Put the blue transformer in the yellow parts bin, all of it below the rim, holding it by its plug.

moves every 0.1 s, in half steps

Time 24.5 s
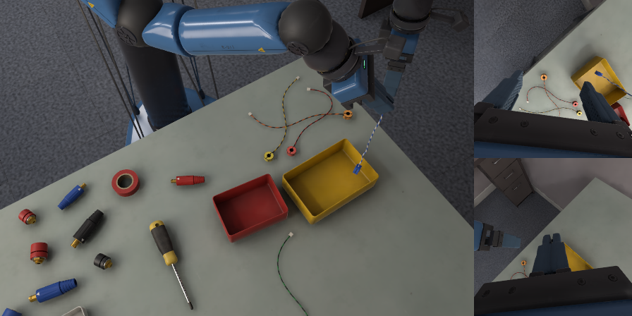C561 R560656360566574493490500401004e452635396 L575680398505599489467492406094e516652453

R490562496
R478556487
R456538470501500502500
R433520456500500504500
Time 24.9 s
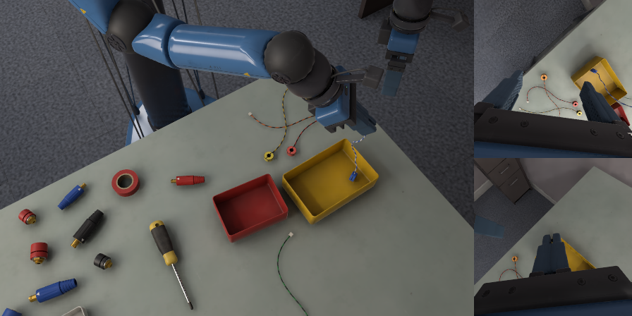C561 R553666356566575493490500401004e447640396 L575680398505599489467492406094e517652452

R424518448
R424526448501500504500
R427534451501500504500
R430542454500500504500
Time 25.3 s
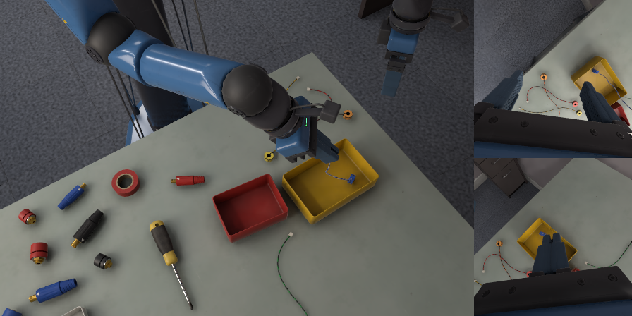C561 R537673344564577494490500401004e437645394 L575680398505599489467492406094e516652452

R441552461500500504500
R459558473501500504500
R502552506501500504500
R545542538500500504500
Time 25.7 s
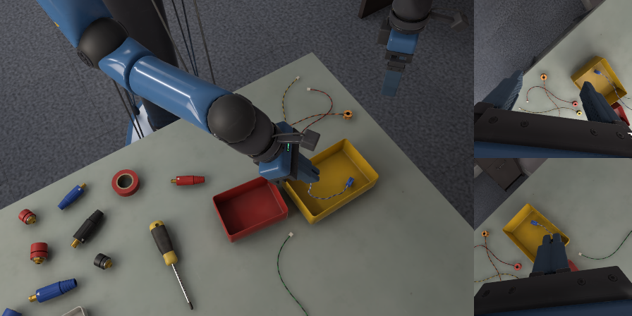C561 R532685342562579495490501400004e432647393 L575679397505599489467492406094e517652452

R554542560
R540550568500500504500
R518562566
R502564559501500502500
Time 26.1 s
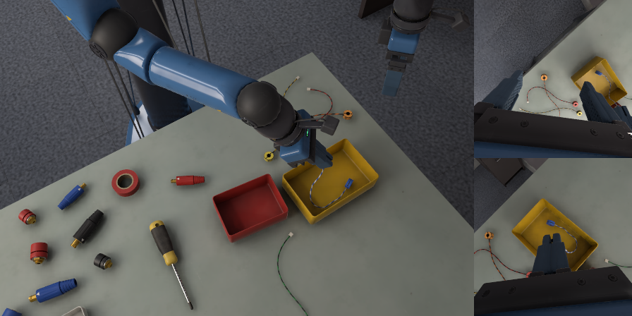C561 R540697356559580494490500400004e436647398 L576680398505599489467492406094e517652452

R500562543501500502500
R505558524
R511552511
R513550501
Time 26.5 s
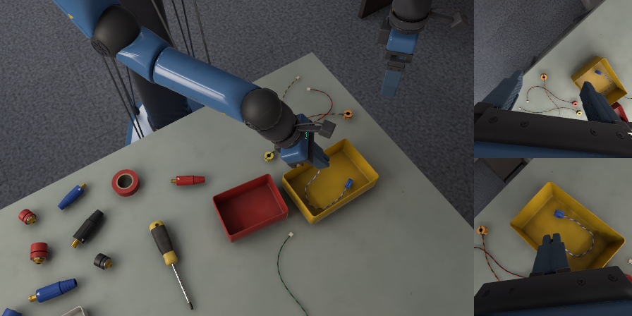C561 R541710361559581494490500400004e436648401 L575680398505599489467492406094e516652452

R517548495
R519544493
R513540490
R512532491
